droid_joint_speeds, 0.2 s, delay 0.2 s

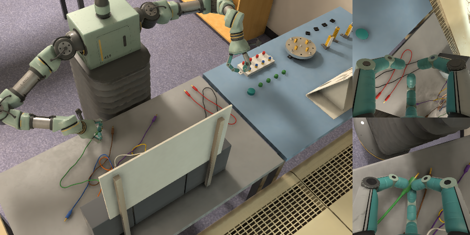R joints 40 72 -61 129 118 -76 20, 286 -215 874, -17 55 -82, 70 65 29, 9, tips 0 -14 132, 8 4 130, -11 8 133. L joints 62 81 -42 113 110 -94 -131, 491 448 1089, 55 -8 -83, 82 -12 56, 26, tips 0 21 133, 18 -10 133, -18 -11 133. Torso joints 381. Base. Camera 1300 -538 2317, -49 37 -79, 57 82 3

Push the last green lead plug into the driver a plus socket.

[0.13, 0.14, 0.12, 0.07, -0.01, 0.24, 0.52, 1.00, 0.000, 0.000, 0.000, 0.005, 0.005, 0.001, 0.000, 0.000, 0.000, 0.00, 0.00, 0.00, 0.00, 0.00, 0.00, 0.00, 0.81, 0.000, 0.000, 0.000, 0.000, 0.000, 0.000, 0.000, 0.000, 0.000, 0.000, 0.000, 0.000, 0.00]
